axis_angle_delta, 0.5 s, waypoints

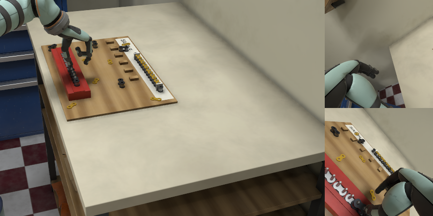R 368 -475 893, -2 1 -100, 94 -35 -3, 17, tips 13 18 104, 13 58 104, 6 37 59. L 465 -56 1175, 0 0 -100, -100 0 0, 81, tips 13 10 103, 18 -89 104, 3 -90 105. Camera -212 -1378 1426, 59 60 -54, 73 -69 4

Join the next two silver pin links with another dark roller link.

right position: 6.4 -8.2 -1.7; rotation: -0.25 -0.55 -0.80 2.4; gripper: 1.2; thumb: 0.0 0.5 0.1; index: 0.0 -0.1 0.1; middle: -0.1 0.0 0.3
left position: 0.1 0.0 0.0
